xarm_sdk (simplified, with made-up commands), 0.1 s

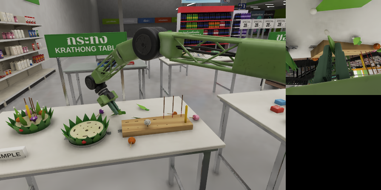R 985 28 41, -69 -6 -72, 8 -100 0, 9. Base. Camera 328 597 490, 60 -71 -36, -77 -63 -3
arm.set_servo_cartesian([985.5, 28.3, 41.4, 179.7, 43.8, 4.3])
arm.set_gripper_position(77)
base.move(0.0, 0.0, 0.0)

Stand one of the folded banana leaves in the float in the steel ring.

arm.set_servo_cartesian([986.1, 29.7, 47.3, 180.2, 43.1, 5.0])
arm.set_gripper_position(74)
